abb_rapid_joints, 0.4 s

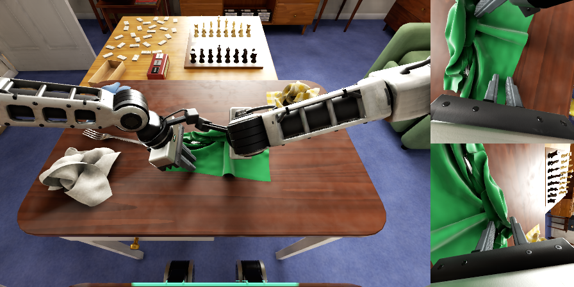R joints 82 24 -112 115 30 -79 17, 451 -56 841, 64 0 -76, 76 0 64, 32. L joints 82 42 -110 113 83 -45 -20, 369 64 816, 0 -43 -90, -100 0 0, 16. Torso joints 397. Base. Head 0 54. Camera 112 0 1260, 58 0 -81, 0 -100 0
T_ROB_R: MoveAbsJ [81.6,23.9,-112.4,114.9,30.4,-78.7,17.1], vmax, fine, tool0;
T_ROB_R: g_MoveTo 32.2;
T_ROB_L: MoveAbsJ [82.0,41.9,-110.0,112.7,83.1,-45.0,-20.3], vmax, fine, tool0;
T_ROB_L: g_MoveTo 16.0;
Set_torso [397.4];
Set_base [0.0,0.0,0.0];
Set_head [0.0,54.4];

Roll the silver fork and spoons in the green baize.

T_ROB_R: MoveAbsJ [80.9,23.6,-112.6,113.2,29.9,-77.5,16.6], vmax, fine, tool0;
T_ROB_L: MoveAbsJ [81.7,41.7,-110.2,112.4,82.9,-44.9,-20.2], vmax, fine, tool0;
Set_base [-0.1,0.0,0.0];
Set_head [0.1,54.5];
